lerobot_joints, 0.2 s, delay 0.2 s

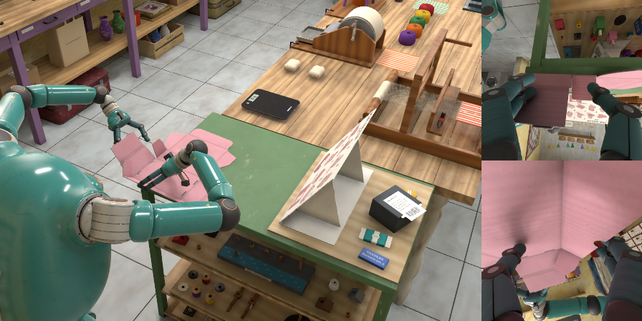R joints 71 45 -54 94 -74 67 51, 440 7 884, -24 66 -71, -97 -10 23, 113, tips 0 -66 145, 12 65 146, -12 64 146. L joints 79 65 -75 72 -34 65 -1, 542 186 897, -7 -79 -61, 100 -8 -2, 81, tips 0 49 146, 12 -48 147, -12 -49 146. Torso joints 453. Base. Camera -493 -967 2057, 65 42 -63, 56 -83 2
{"right_j1.pos": 70.7, "right_j2.pos": 45.0, "right_j3.pos": -54.1, "right_j4.pos": 94.2, "right_j5.pos": -74.2, "right_j6.pos": 67.2, "right_j7.pos": 51.1, "right_grip.pos": 90, "right_thumb_x.pos": 0.0, "right_thumb_y.pos": -65.7, "right_thumb_z.pos": 145.4, "right_index_x.pos": 11.5, "right_index_y.pos": 64.9, "right_index_z.pos": 146.4, "right_middle_x.pos": -11.5, "right_middle_y.pos": 64.3, "right_middle_z.pos": 146.5, "left_j1.pos": 79.3, "left_j2.pos": 65.3, "left_j3.pos": -74.9, "left_j4.pos": 72.1, "left_j5.pos": -34.0, "left_j6.pos": 65.2, "left_j7.pos": -0.9, "left_grip.pos": 64, "left_thumb_x.pos": 0.0, "left_thumb_y.pos": 49.1, "left_thumb_z.pos": 145.5, "left_index_x.pos": 11.5, "left_index_y.pos": -48.4, "left_index_z.pos": 147.0, "left_middle_x.pos": -11.5, "left_middle_y.pos": -48.7, "left_middle_z.pos": 146.1, "t1.pos": 452.9, "forward.pos": 0.0, "left.pos": 0.0, "turn_left.pos": 0.0}

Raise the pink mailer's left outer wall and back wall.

{"right_j1.pos": 70.7, "right_j2.pos": 44.8, "right_j3.pos": -54.2, "right_j4.pos": 93.9, "right_j5.pos": -74.0, "right_j6.pos": 67.4, "right_j7.pos": 51.0, "right_grip.pos": 90, "right_thumb_x.pos": 0.0, "right_thumb_y.pos": -66.2, "right_thumb_z.pos": 145.2, "right_index_x.pos": 11.5, "right_index_y.pos": 65.2, "right_index_z.pos": 146.4, "right_middle_x.pos": -11.5, "right_middle_y.pos": 64.7, "right_middle_z.pos": 146.4, "left_j1.pos": 79.4, "left_j2.pos": 63.8, "left_j3.pos": -75.3, "left_j4.pos": 70.8, "left_j5.pos": -34.1, "left_j6.pos": 65.5, "left_j7.pos": -0.4, "left_grip.pos": 64, "left_thumb_x.pos": 0.0, "left_thumb_y.pos": 49.4, "left_thumb_z.pos": 145.5, "left_index_x.pos": 11.5, "left_index_y.pos": -48.7, "left_index_z.pos": 147.0, "left_middle_x.pos": -11.5, "left_middle_y.pos": -48.5, "left_middle_z.pos": 146.0, "t1.pos": 452.9, "forward.pos": -0.1, "left.pos": 0.0, "turn_left.pos": 0.0}
